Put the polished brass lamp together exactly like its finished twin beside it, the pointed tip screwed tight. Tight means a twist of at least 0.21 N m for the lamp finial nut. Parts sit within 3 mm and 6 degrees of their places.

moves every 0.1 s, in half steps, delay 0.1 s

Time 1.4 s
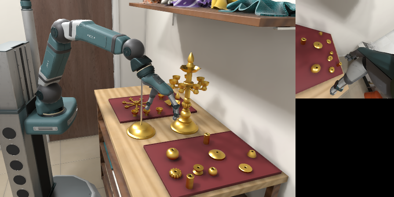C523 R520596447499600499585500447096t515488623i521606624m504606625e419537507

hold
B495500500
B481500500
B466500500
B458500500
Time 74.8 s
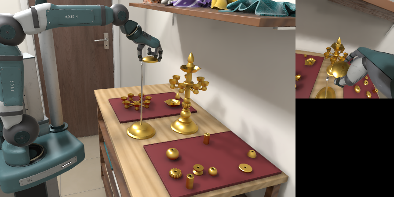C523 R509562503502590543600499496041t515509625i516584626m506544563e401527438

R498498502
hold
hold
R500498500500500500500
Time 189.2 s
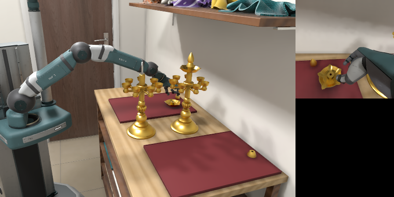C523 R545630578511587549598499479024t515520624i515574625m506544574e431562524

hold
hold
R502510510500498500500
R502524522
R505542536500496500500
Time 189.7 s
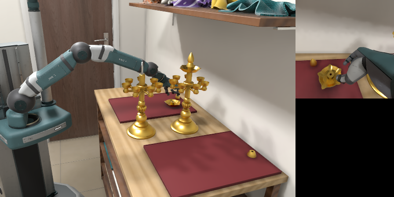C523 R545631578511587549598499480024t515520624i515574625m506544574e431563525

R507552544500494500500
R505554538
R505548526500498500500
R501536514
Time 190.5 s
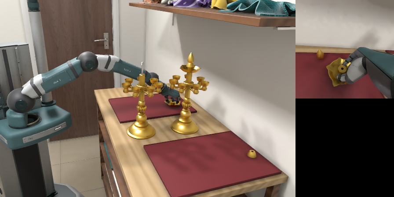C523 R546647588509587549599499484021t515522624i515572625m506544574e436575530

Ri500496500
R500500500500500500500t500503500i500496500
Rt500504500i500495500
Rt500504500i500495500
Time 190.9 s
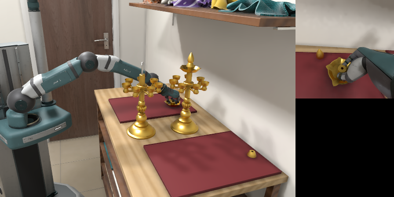C523 R546648588509587549599499484014t515527624i515567625m506544574e436575530

Rt500503499i500496499
R500496500t501512496i502488496m500500498
R498486498t502520493i503480493m500500497
R495468495t502522492i503479492m500500497
R486446482500502500500t502522493i503478492m500500497
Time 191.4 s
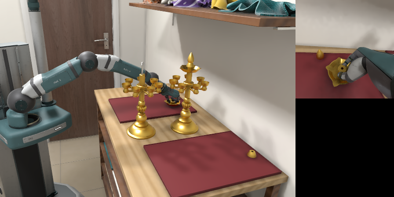C523 R546646588509587549599499484011t515529624i515565625m506544572e436574530

R477430468500504500500t503522493m500500497
R467418456500504500500m500500497
R461412448500504500500m500500497
R458412443500506500500
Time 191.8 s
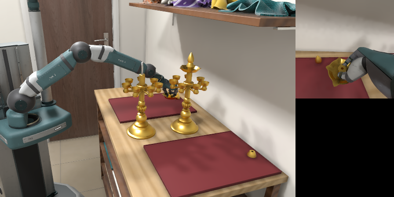C523 R542634582510586549598499482010t515529624i515565625m506544569e430562526

R458414441500506500500m500500497
R456416441500506500500
R456416441498506502500m500500497
R457416439498506502500
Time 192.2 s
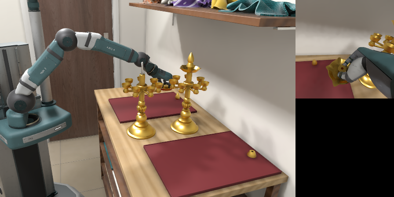C523 R532614568513586549597498477010t515529624i515565625m506544565e418547518

R457416439500506500500
R459416439500508500500
R459416437500508502500
R463418436498508502500
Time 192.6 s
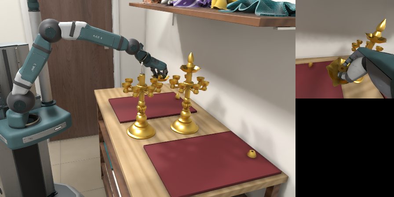C523 R523596556516586548596498472010t515529624i515565625m506544563e405537511

R465418436498508500500
R466418433500510500500
R466418431500512500500
R467420427500512502500
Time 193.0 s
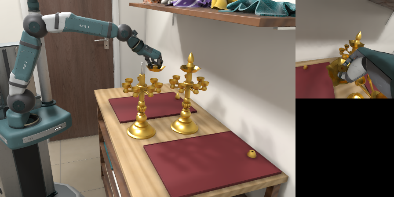C523 R516581544518586547594498466010t515529624i515565625m506544563e393532505

R467422427498512502500
R465428425500512500500
R462436422500514500500
R460454422500514500500
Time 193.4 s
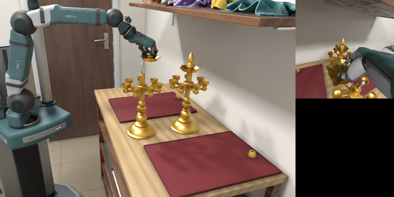C523 R508564527523586545590499456010t515529624i515565625m506544563e383529501

R463472428500514500500
R468488443498510500500
R478496460498508500500
R489502476
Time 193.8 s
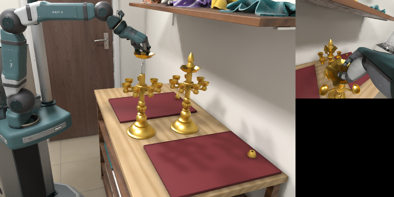C523 R501559513527586543586499449010t515529624i515565625m506544563e373528499

R496500491
hold
hold
R500510498
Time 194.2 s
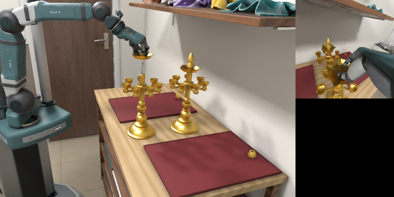C523 R500559511527587542585499448010t515529624i515565625m506544563e372527499

R500518498
R500520500
R500518500
R500526500
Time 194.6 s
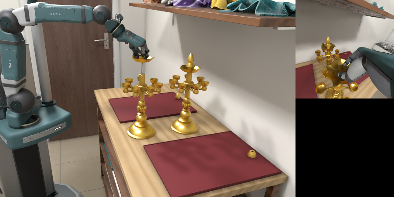C523 R500562511527587542585499448010t515529624i515565625m506544563e371527499

R500536500
R500546500
R498550500
R498540498
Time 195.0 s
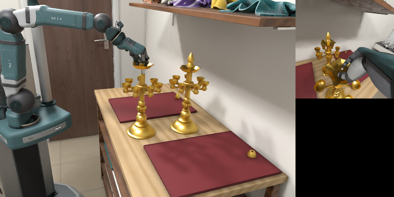C523 R500570511527587542585499448010t515529624i515565625m506544563e371527499

R500526498t502517495i503483495m500501500
R500512500t501506499i501494499
Rt500499500i500501500m500499500
Rt500497500i500503500m500499500
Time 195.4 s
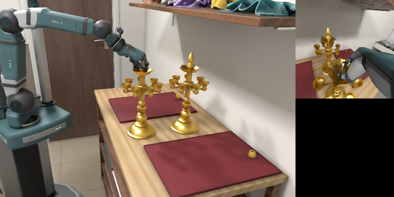C523 R500576511527587542585499448012t515528624i515566625m506545563e371527499

Rt500495500i500505500
Rt500492500i500508500m500500505
Ri500505500m500500506
Rm500501507
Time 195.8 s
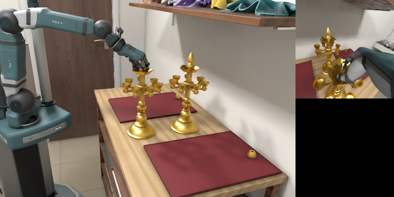C523 R500576511527587542585499448021t515522624i515573625m506543566e371527499

Rt500497500m500500506
Rm500500505
hold
Rt500498501
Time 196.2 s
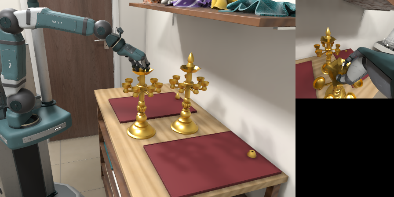C523 R500576511527587542585499448024t515520624i515574625m506544573e371527499

hold
hold
hold
hold
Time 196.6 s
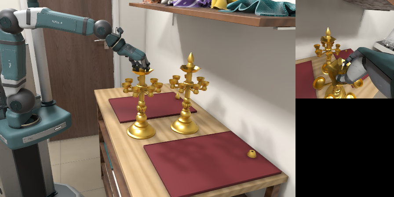C523 R500576511527587542585499448024t516520625i515574625m506544574e371527499

R499498496
R495490487500504500500
R492480471500506500500t499499500
R496476448500510500500t500501500
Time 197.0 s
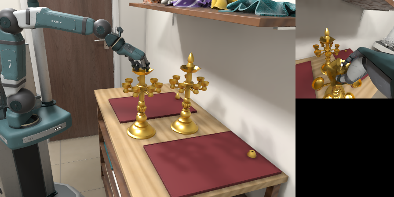C523 R500575510528587542584499446025t515518625i515574625m506544574e371527499

R505478430500516500500
R513486412500520500500
R521492400500520500500
R525496399500520500500
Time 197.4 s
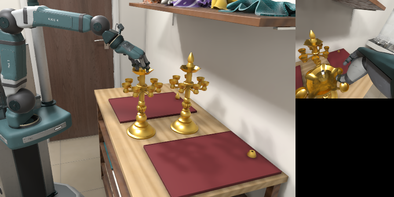C523 R501571494532586538578499437025t515519625i515574625m506544574e371527499

R526502405500518500500
R518502425498514500500
R512502449498508498500
R505500473
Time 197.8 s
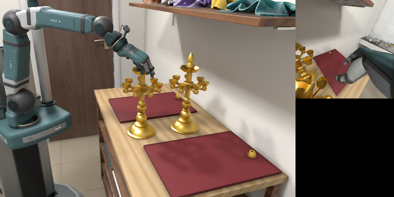C523 R506571477536587534570499428025t515519625i515574625m506544574e378528497

R500500490500502500500
R499500496
hold
hold
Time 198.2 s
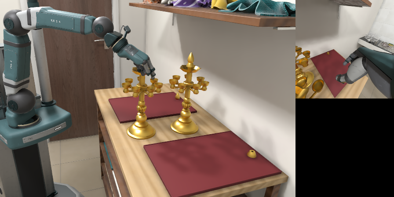C523 R507571475537587534569499428025t515519625i515574625m506544574e379528496

hold
B501500498
B504500490
B508500479
B513500468
